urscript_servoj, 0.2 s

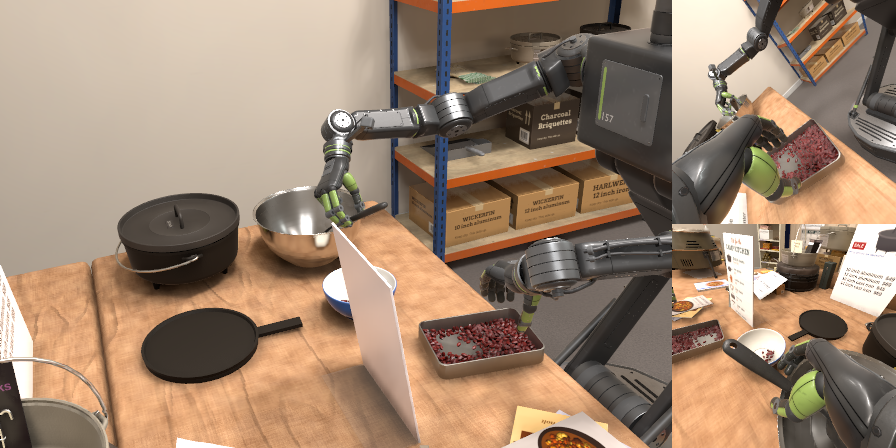R joints 61 26 -34 44 86 -75 -21, 631 -195 899, -26 47 -84, 86 50 1, 40, tips 12 18 124, 24 74 125, 8 72 124, -10 43 56, -22 42 51. L joints 62 40 -52 59 111 -94 -90, 517 242 891, -3 -20 -98, 23 95 -20, 56, tips 15 -11 124, 21 -82 125, 4 -82 125, -13 -82 122, -27 -84 109. Torso joints 405. Camera 1132 1054 1558, -31 -84 -45, -93 37 -5
servoj([1.0672, 0.4551, -0.5956, 0.7733, 1.5007, -1.3065, -0.3616]) # right
rq_move(148) # right
set_thumb([0.012, 0.018, 0.124]) # right
set_index([0.024, 0.074, 0.125]) # right
set_middle([0.008, 0.072, 0.124]) # right
set_ring([-0.010, 0.043, 0.056]) # right
set_little([-0.022, 0.042, 0.051]) # right
servoj([1.0753, 0.7030, -0.9126, 1.0231, 1.9391, -1.6402, -1.5698]) # left
rq_move(107) # left
set_thumb([0.015, -0.011, 0.124]) # left
set_index([0.021, -0.082, 0.125]) # left
set_middle([0.004, -0.082, 0.125]) # left
set_ring([-0.013, -0.082, 0.122]) # left
set_little([-0.027, -0.084, 0.109]) # left
set_torso([0.405])

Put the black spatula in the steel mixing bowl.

servoj([1.0679, 0.4544, -0.5951, 0.7706, 1.5012, -1.3067, -0.3632]) # right
rq_move(137) # right
set_index([0.023, 0.078, 0.125]) # right
set_middle([0.005, 0.081, 0.126]) # right
set_little([-0.021, 0.041, 0.051]) # right
servoj([1.0754, 0.7023, -0.9128, 1.0214, 1.9389, -1.6405, -1.5704]) # left
set_middle([0.003, -0.082, 0.125]) # left
set_ring([-0.013, -0.083, 0.122]) # left
set_little([-0.028, -0.084, 0.109]) # left
